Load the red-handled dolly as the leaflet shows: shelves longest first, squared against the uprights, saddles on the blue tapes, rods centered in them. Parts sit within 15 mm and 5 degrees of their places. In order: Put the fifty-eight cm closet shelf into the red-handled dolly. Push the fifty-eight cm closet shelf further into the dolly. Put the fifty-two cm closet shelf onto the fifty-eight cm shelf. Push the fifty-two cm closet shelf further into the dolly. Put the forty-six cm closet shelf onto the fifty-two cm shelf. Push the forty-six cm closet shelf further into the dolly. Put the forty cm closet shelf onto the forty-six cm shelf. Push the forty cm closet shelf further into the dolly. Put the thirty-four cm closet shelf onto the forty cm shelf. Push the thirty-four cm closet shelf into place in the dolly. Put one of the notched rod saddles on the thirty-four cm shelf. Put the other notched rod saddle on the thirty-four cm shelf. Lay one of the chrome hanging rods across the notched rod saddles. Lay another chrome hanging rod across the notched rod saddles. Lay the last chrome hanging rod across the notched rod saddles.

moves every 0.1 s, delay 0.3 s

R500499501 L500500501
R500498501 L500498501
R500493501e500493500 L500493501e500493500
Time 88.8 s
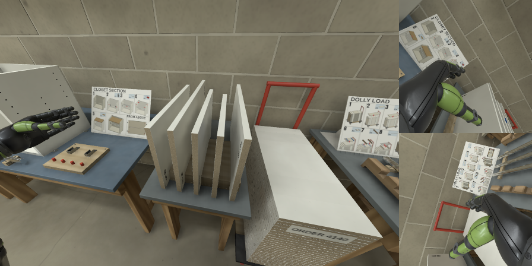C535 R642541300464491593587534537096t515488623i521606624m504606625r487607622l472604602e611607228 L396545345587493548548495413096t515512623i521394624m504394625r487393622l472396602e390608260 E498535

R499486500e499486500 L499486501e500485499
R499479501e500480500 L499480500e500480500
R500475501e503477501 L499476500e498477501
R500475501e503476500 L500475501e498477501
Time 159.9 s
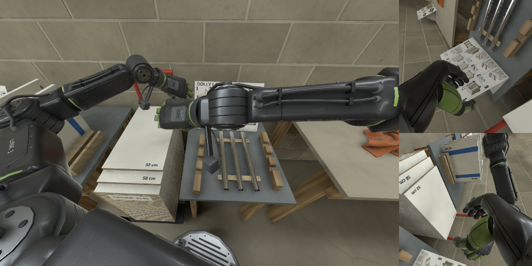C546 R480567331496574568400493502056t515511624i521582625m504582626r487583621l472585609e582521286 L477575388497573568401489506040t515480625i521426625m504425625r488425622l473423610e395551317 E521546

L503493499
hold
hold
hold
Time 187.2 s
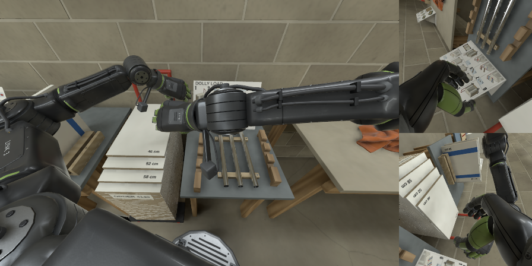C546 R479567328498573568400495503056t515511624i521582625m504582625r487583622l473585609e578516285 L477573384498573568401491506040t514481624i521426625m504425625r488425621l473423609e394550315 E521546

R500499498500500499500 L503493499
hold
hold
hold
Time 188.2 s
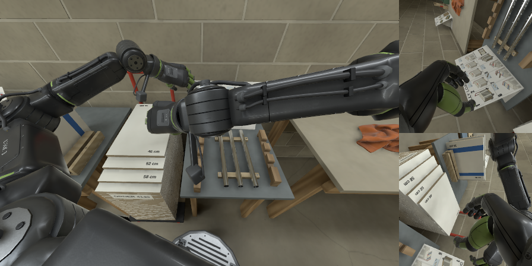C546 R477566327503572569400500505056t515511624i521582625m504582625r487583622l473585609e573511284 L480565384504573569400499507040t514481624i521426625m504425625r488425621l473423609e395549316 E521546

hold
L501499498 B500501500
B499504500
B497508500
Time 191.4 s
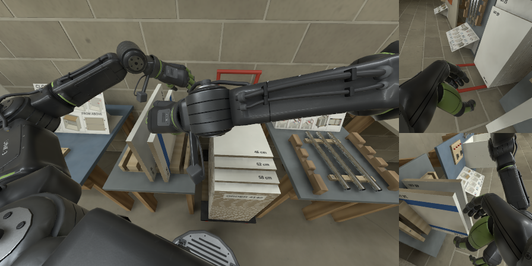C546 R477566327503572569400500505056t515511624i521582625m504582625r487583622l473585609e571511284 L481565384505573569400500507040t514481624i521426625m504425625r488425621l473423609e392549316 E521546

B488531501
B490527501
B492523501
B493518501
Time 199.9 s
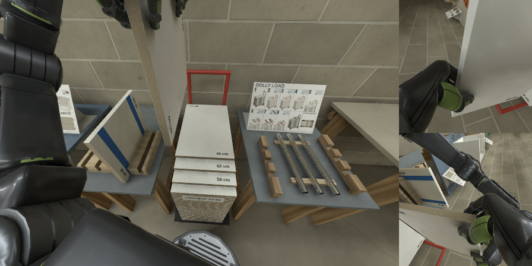C546 R477504322504572569400500506013t515534624i520562625m505562625r487562621l472560609e572491269 L480504379505573569400500508013t516469624i521441626m504440625r488441622l472444609e417522323 E521546

L500495496 B524439500
B523442501
B522446501
Ri501484494m500491496r501494498 B520449501
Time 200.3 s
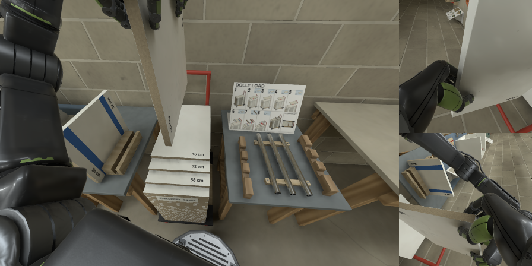C546 R476504322504572569400500506013t515534624i520562625m505562625r487562621l472560609e571491268 L480504379505572569400500507013t516469624i521441626m504440625r488441622l472444609e416522322 E521546

Lt500468486r501508496 B518454501
B516459501
Ri499485494 B514464500
B512469500
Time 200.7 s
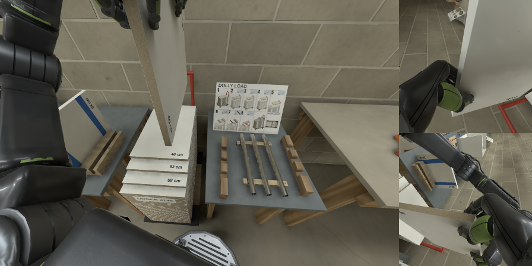C546 R476505322504572569400500506013t516534624i521562625m504562625r488562622l472560609e569491268 L480504379505572569400500507013t516469624i521441626m504440625r488441622l472444609e415522322 E521546

Lr500506497 B510475500
B508481501
B505487501
B503493500
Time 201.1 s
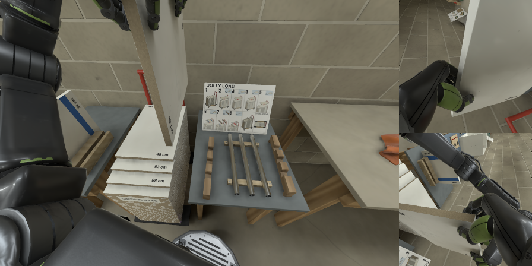C546 R476505322504572569400500506013t516534624i522562625m504562625r488562622l472560609e568491268 L480504379505572569400500507013t516469624i521441626m504440625r488441621l472444609e413522322 E521546

hold
hold
hold
hold
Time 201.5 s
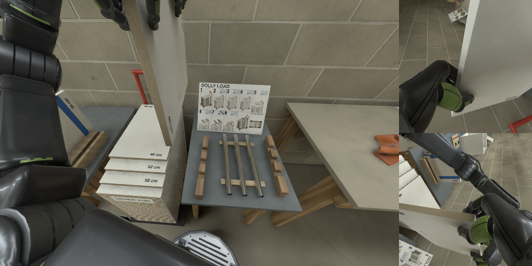C546 R476505322504572569400500506013t516534624i522562625m504562625r488562622l472560609e566491268 L480504379505572569400500507013t516469624i521441626m504440625r488440621l472444609e412522322 E521546

R504497497
hold
hold
hold
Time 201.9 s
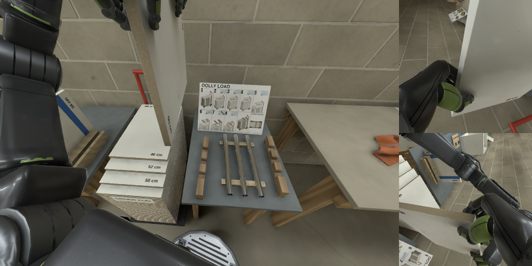C546 R477505322504572569400500506013t516534624i522562625m504562625r488562622l472560609e568491268 L480504379505572569400501507013t516469624i521441626m504440625r488440621l472444609e414522322 E521546

hold
R499502500501500502500 L499501500500500501500
R498509505501501504500 L498507504501500504500
R495519512500501507500 L495517512501500507500
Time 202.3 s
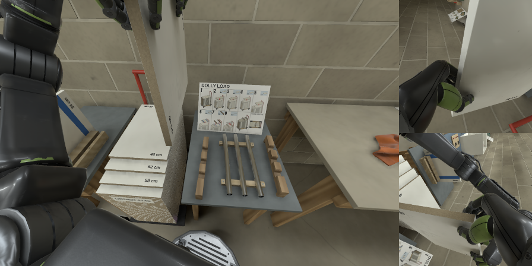C546 R477504322504572569400500506013t516534624i522562625m504562625r488562622l472560609e568491268 L480504379505572569400500507013t516469624i521441626m504440625r488440621l472444609e413522322 E521546

R491527518501501510500 L492525518501500509500
R488534524501501513500 L488533523501500512500
R486538525501500514500e503521519 L486536524501500514500t499469486m500507497
R486540525501500515500e501523519 L486537524501500514500
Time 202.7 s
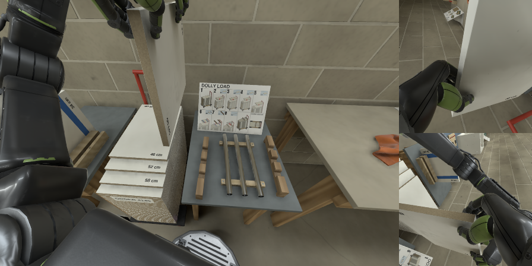C546 R474511326499572569400493507013t516534624i522562625m504562625r488563622l472560609e570496273 L478511383500572569401493508013t516468624i521440626m504440625r488440621l472444609e413525324 E521546

R486539525502501515500t504530486i498486495 L487536524502500514500
R487540526502501515500 L488537524502500514500
R487540526502500515500 L488538524502500514500e504510505
R487540526501500515500 L488538525502500514500e505509505
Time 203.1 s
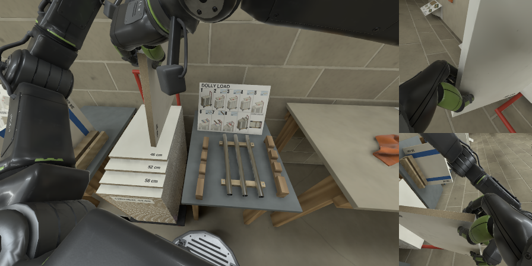C546 R468526336487570570403476507013t515534624i522562625m504563625r488563622l472560609e571503278 L472526394488571570403476508013t516468624i521440626m504440625r488441621l472444609e413529324 E521546

R486540527501501515500t506530487i499485495r500490496 L488538525501500515500e509509506
R486540527502501515500 L487537525501500515500e512510508
R487539525502501515500 L488537524502500514500t497469486i499520492e512512508
R489537522502501514500 L490535520502500513500e511511506
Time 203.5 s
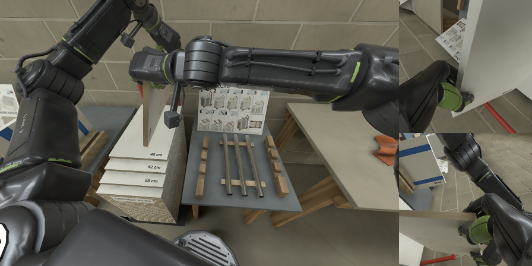C546 R461547350471565571411454506013t514534623i521562625m504564625r488566623l472560609e569530293 L465547408472565571412454508013t517468624i521439626m504440625r488442620l472444609e415535327 E521546

R492536517502501512500 L492533516502500511500e511511506
R499530510502501510500 L499527509502500509500e510510505
R506524504502501508500e496542492 L507522502501500508500e510508505
R513519500502501508500t509530487i499487495m500489495 L515517498501500507500e513506506
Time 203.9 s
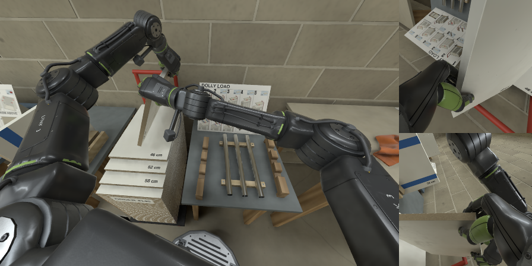C546 R454565361460557571422438506013t513534624i521561625m504564626r487566623l472560609e562561295 L459565418461558572422438508013t517468624i520439626m504440625r488443620l472444609e420540330 E521546

R518517498501501509500 L519515496501500508500i500522491r500503499e516506506
R518517497501501509500 L518516495502500508500e515506506
R513518497501500509500 L514518495501500508500e514507505
R507520498502500509500t510530487 L507520496501499508500t495470487i498522492e513508505
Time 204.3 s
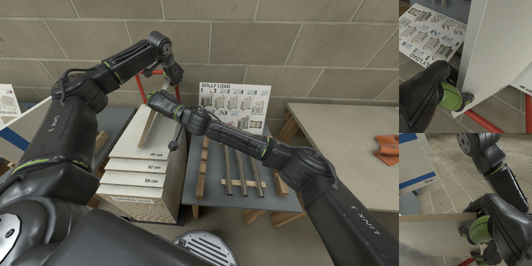C546 R457577363455552573429430506013t513534624i521561625m504564626r487567623l472560609e564578291 L462577421455553572429430507013t517467624i520438626m504440625r488443620l472444609e425544332 E521546

R501525499501501508500 L501525497501499508500e510510504
R497529499500501507500 L497529497501500507500e505512503
R495529499501500507500 L496528498501500506500
R495527498501500506500 L495526498500500505500
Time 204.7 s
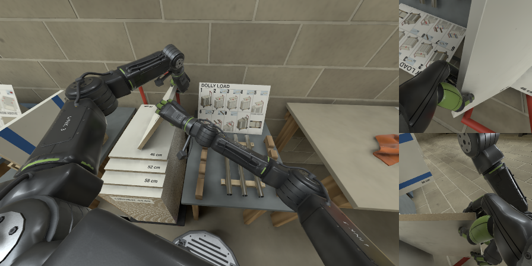C546 R461585363450546573436423505013t514534624i521561625m504564626r487566622l472560609e564589286 L466584421451547573436424506013t517467624i522438626m504440625r487443620l472444609e427546333 E521546

R495526497500501505500 L495524498500500504500
R495517498 L496515498t499472488i499521492m500510496r502508496
R496510498500500502500t506531486i499485495m500492497r501495498 L497509498501499501500
R499504498
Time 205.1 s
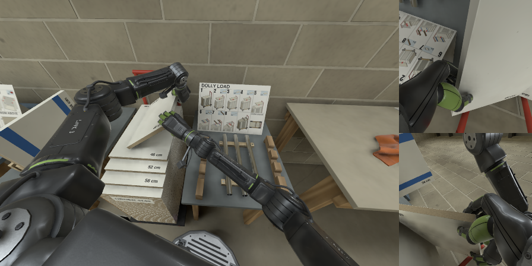C546 R459599364446541573443418504013t517533624i521561625m504562625r487562621l472560609e554604276 L464599421447542573443418506013t513466624i522439627m504438626r487438622l472444609e429552334 E521546

L500499499500500500500t501473488i496518492r500508497
R501498498
L500496498500500500500
Lt502473489i497520492
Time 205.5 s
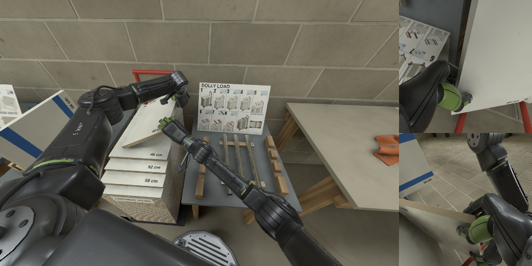C546 R457604364445539573445416504013t518534624i521562625m504562625r488561621l472560609e552605275 L463603421445541573445417505013t513466623i525439627m503437627r488437621l472444609e429554334 E521546

R501499498t503524491i500488496m500494498r500497499 L501496499
Rt501508498i500496499m500498499r500499500 L502497499
R502500498t500499500i500501500m500501500r500501500l500501500e502498503 L502498499
R502501498t500497500i500503500m500503500r500503500l500504500 L503499498t504473489i498521492m501512495
R504502497t500496500i500505500m500505500r500505500l500506500 L503500498
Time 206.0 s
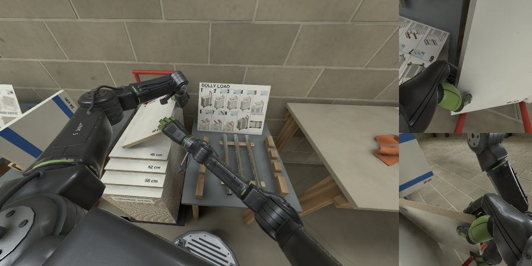C546 R457604364445539573445416504013t517533624i521562625m503562625r488561621l472560609e552605275 L463604421445541573445416506013t513466623i522439626m503437627r487436621l472444609e429554334 E521546

R514499490t499482499i500516499m500515500r500514500l498518500 L504502498500500500500
R524496483t499480500i500520500m500515501r500519501l500517500 L505505498500500501500
R532493476t498484500i500514500m500514501l501514500 L507511497501500502500
R536490470500500498500t499493500l502508500 L509519497
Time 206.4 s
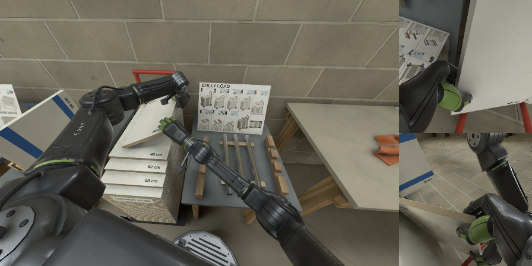C546 R459605363445540573445416504022t517529625i521566625m503566625r488565621l472564609e555606274 L464605421445541573445416506013t513466623i523439626m503437627r487436622l472444609e430554334 E521546

R535489465500500495500l501505500 L511529497500500502500t505473489i497520492
R532488462499500492500l500503500 L512536498500500503500e522516502
R531488460499499491500e545489486 L509537498501500503500t508474489m501513494r501512495
R530488460500499491500e542487485 L506533498501500502500
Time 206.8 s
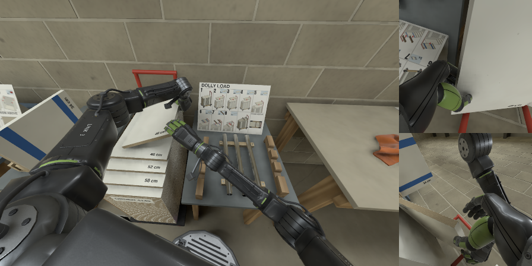C546 R471602354446540574444417505055t516511624i521583625m503581626r488582622l472581610e568609269 L466610421444539573448415505013t512466623i524440626m503437627r487435622l472444609e433557335 E521546

R524490467500500492500 L504528497500500501500t510474490i496518492m501515493
R517492476499500494500 L502521497500500501500
R509495487 L500515498t513474490r501514494
L500510498
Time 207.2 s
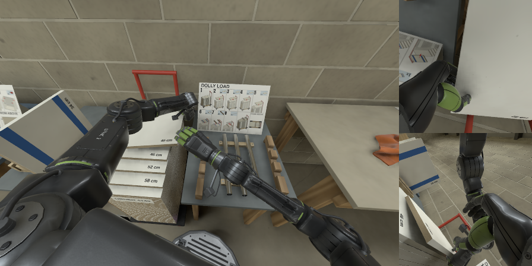C546 R486598336452548573434425505056t515511624i521583625m503582626r488582622l472584610e590605260 L470628421441535573454412505012t509466623i524441626m504436628r488431623l472444609e443566335 E521546

R500499499 L500504498500501498500t515474490
L500500498
Lt517474490m500516492r500514494
hold
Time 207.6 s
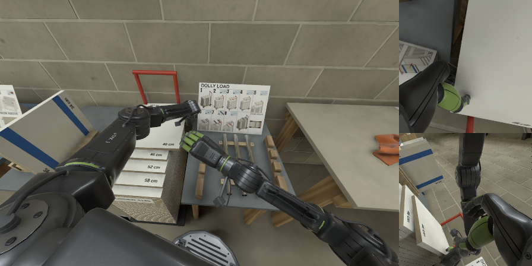C546 R489596332454551573431428506056t515511624i521583625m503582626r488582622l472584610e594603259 L470635421440532573456410504012t508466623i523441626m504436628r488429623l472444609e446570334 E521546

L500498499t513480493i497513495m500512495r500509498
L500499499t505493499i499504499m501504499r500504499
L500499499499501496500t500501500i500499500m501499500r500499500l500499500
L501499499t500503500i501497500m501497499r500497500l500496500
L501498499499500496500t500505500i501496500m500495499r500496499l500494500
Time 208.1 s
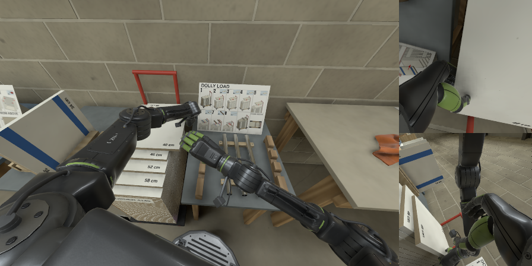C546 R489597332453551573431428506056t515511624i521583625m503582626r488582622l472584610e594603259 L470635421440532574457410504013t508466622i522441626m503435628r488429623l472444609e446570334 E521546

L502498498499500496500t504515501i500486499m500488498r500494499l499485501
L502498497t506514502i500485499m500490498r500493499l500484500
L502499491499500497500t505508501i497488499m500495498r499492499l500487500
L502499483499500496500t503502501i498497500m500501499r499499499l501493499
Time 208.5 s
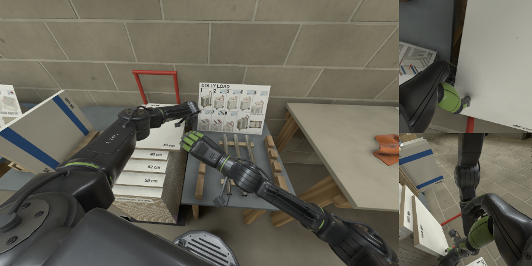C546 R489597332453551573431428506056t515511624i521583625m503582626r488582622l472584610e594603260 L471636421442535574453412504026t509472623i524434626m504429627r488423622l472437609e445570334 E521546

L503498474499500495500t502499500i498502500r499505500
L505497470499499494500m500502500r500508500
L506496475498497491500i500502500l500499500
L506495483497495487500
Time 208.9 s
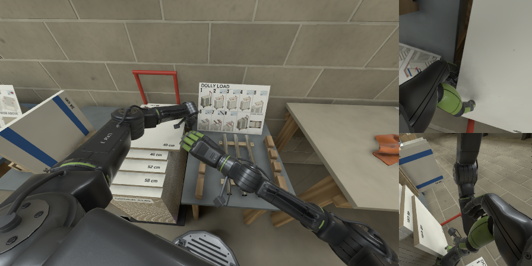C546 R489597332453551573431428506056t515511624i521583625m503582626r488582622l472584610e594603260 L472636416444538573449414505043t514481624i521423625m504424625r488418621l472424609e441569334 E521546

L507493489496495484500
L508492491496496484500
L507489489497497486500
L505488486498498489500e483494496
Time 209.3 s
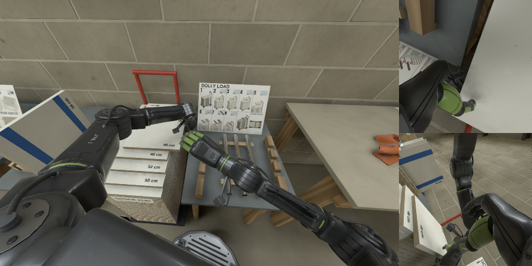C546 R489597332453550573431428506056t515511624i521583625m503582626r488582622l472584610e594603260 L475634407449552568433426505040t515480624i521426625m504425625r488425622l472423609e429568333 E521546

L500489480499499494500e480493494
R502497498500500499500 L494492476e480495493
R507493498498500498500 L487495484
R513488499495500496500 L482498496499500500500
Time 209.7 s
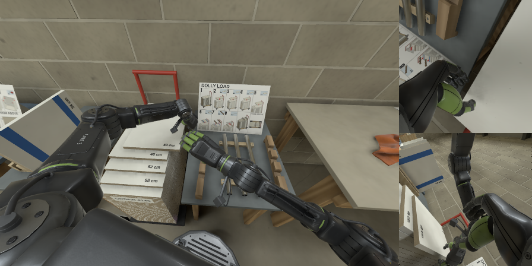C546 R489596332453551573431428506056t515511624i521583625m503582626r488582622l472584610e594603260 L477630400456562565421438505040t515480624i521426625m504425625r488425622l472423609e421566331 E521546

R520482499491500492500 L480499503
R526478497489500489500 L477500506i500503500
R528477495490500487500 L477500508
R528478494492500486500 L480500509i500505500
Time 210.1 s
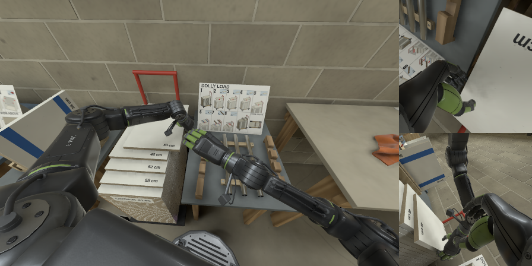C546 R495593332457559569426434511056t515511624i521583625m503582626r488582622l472584610e601592264 L471629397457563565421439506042t515480624i521422625m504425625r488425622l472423609e414565328 E521546

R529479494494500485500 L482500509i500505500
R530479494495499485500 L484500509i500505500
R531479493497498485500 L487499508
R531479494499498485500 L491498506i500506499
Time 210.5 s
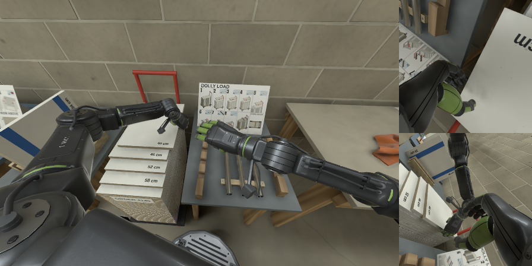C546 R508584330472574561414452519056t515511624i521583625m503582626r488582622l472584610e612563267 L463630401457563564421439506041t515480624i521423626m504425625r488425622l472423609e411564326 E521546

R530479494500497486500 L498492501i500506499
R530479494500497487500 L503482497501500499500i500506499
R531479494501496488500 L499469493500500495500
R531480493502495489500 L493458490499501491500i500501500
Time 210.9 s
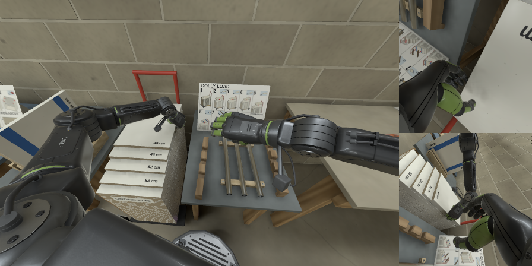C546 R522576327487580559405473516056t515511624i521583625m503582626r488582622l472584610e618538259 L460629403457563564421439506040t515480624i521425625m504425625r488425622l472423609e410564326 E521546

R532480491503495490500 L486451489498502487500i500497500
R535481490504494491500 L482448488498502484500
R537482488505493493500 L480447488498502484500
R539484485506492495500 L479447489498502484500e474485477
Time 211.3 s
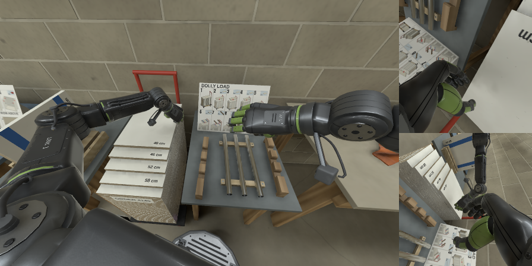C546 R537567325497580561401489510056t515511624i521583625m503582626r488582622l472584610e622532249 L457613399466569564414450508038t515480624i521429625m504425625r488425622l472423609e401559321 E521546

R541488481506492498500 L479447489498502483500e478485479
R541492476507493501500 L480447488498502483500
R538497470508494505500 L480447488498502483500
R533501467507496508500 L479449489498502484500
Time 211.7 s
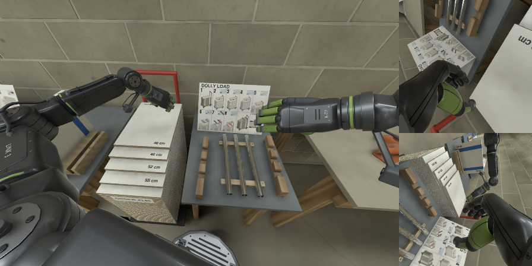C546 R553560319495574567400496498056t515511624i521583625m503582626r488582622l472584610e628537234 L449590395486577563405472512039t515480624i521426625m504425625r488425622l472423609e389552311 E521546

R524503472506498508500 L482457491499502487500
R515503480505499507500 L487468493499502490500
R508502490 L493483497499501494500
hold
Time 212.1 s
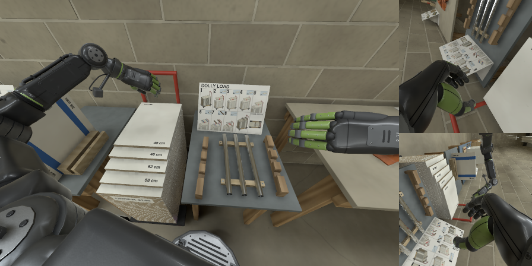C546 R567559307484565574401487491056t515511624i521583625m503582626r488582622l472584610e630547211 L441569390506579561401495516039t515480624i521426625m504425625r488425622l472423609e383550304 E521546

L500499501
R500500500
R500499499500500501500
hold
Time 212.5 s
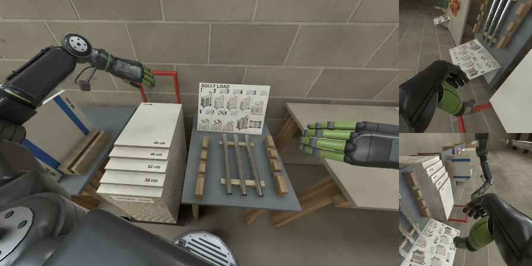C546 R569560305482563575402484490056t515511624i521583625m503582626r488582622l472584610e629548206 L439565390511579560401501516039t515480624i521426625m504425625r488425622l472423609e383549303 E521546

B499502500
B495506500
B490513499
B485521499
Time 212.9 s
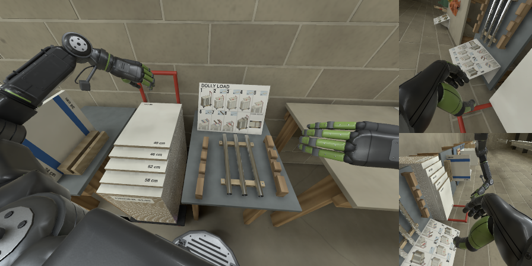C546 R568560305481563575402483490056t515511624i521583625m503582626r488582622l472584610e629548206 L439565390510579560401500516039t515480624i521426625m504425625r488425622l472423609e383549303 E521546

B481528499
B476533499
B472538499
B468544499
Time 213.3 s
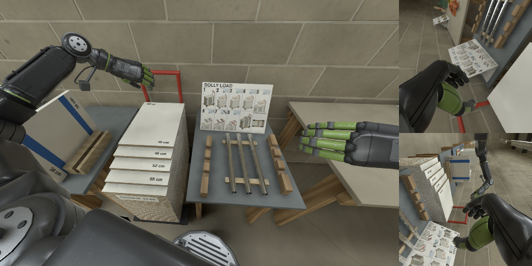C546 R568560304481563575402482490056t515511624i521583625m503582626r488582622l472584610e630548206 L439565389510579560401500516039t515480624i521426625m504425625r488425622l472423609e383549303 E521546

B465548499
R498499499 B463551498
B461554498
B460556498
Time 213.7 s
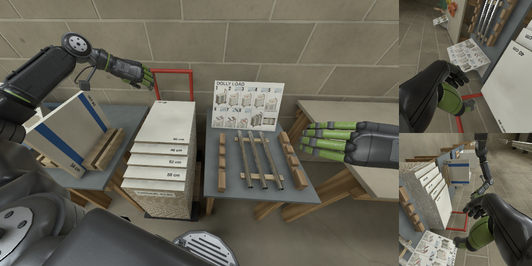C546 R568560304481563575402482490056t515511624i521583625m503582626r488582622l472584610e628548206 L439565389510579560401500516039t515480624i521426625m504425625r488425622l472423609e382549303 E521546

B459557498
B459557498
B460556498
B462553499
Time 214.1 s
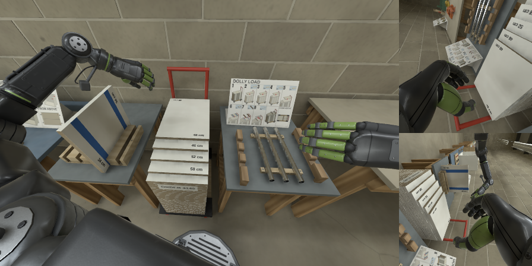C546 R569560305481563575402483490056t515511624i521583625m503582626r488582622l472584610e629548206 L439565390510579560401501516039t515480624i521426625m504425625r488425622l472423609e383549303 E521546

B463551499
B466547498
B469543498
B472538499
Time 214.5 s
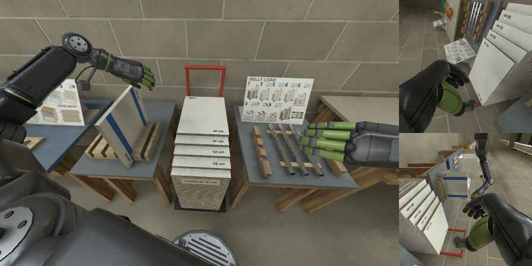C546 R569560305481563575402483490056t515511624i521583625m503582626r488582622l472584610e630548206 L440565390511579560401501516039t515480624i521426625m504425625r488425622l472423609e383549303 E521546

B476533499
B481526499
B486519500
B491513500
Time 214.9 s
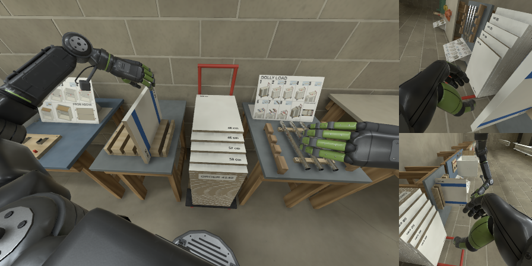C546 R569560305481563575402483490056t515511624i521583625m503582626r488582622l472584610e632548207 L440565390511579560401501516039t515480624i521426625m504425625r488425622l472423609e386549304 E521546

hold
hold
hold
hold
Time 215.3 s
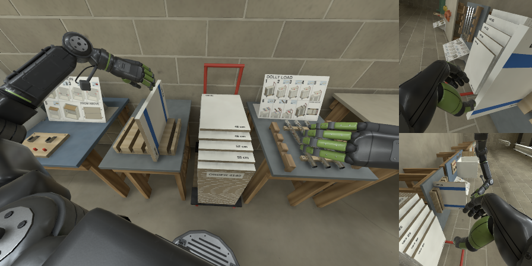C546 R569560305482563575402483490056t515511624i521583625m503582626r488582622l472584610e630548206 L440565390511579560401501516039t515480624i521426625m504425625r488425622l472423609e384549304 E521546

hold
hold
hold
hold
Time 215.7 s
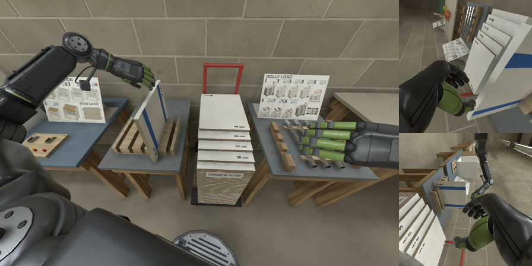C546 R568560305481563575402483490056t515511624i521583625m503582626r488582622l472584610e629548206 L439565390510579560401500516039t515480624i521426625m504425625r488425622l472423609e383549303 E521546

hold
L501505501t500499500i500499500r500503500l500503500
L502513504t501492499i500502500m500502500
L503522506t500498500m500503500
L503528506t500493499i500503500
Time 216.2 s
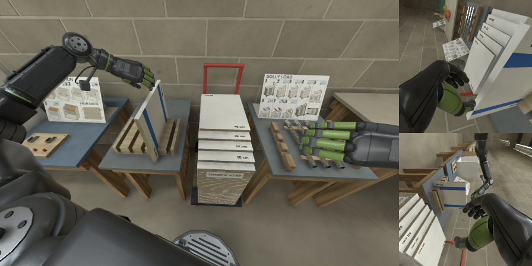C546 R568560305481563575402483490056t515511624i521583625m503582626r488582622l472584610e629548206 L439565390510579560401501516039t515480624i521426625m504425625r488425622l472423609e383549303 E521546

L502530504t500502501
L501529501t500494499i500502500m500501499
L500523499t500503501i500500501m500501500
L500515499
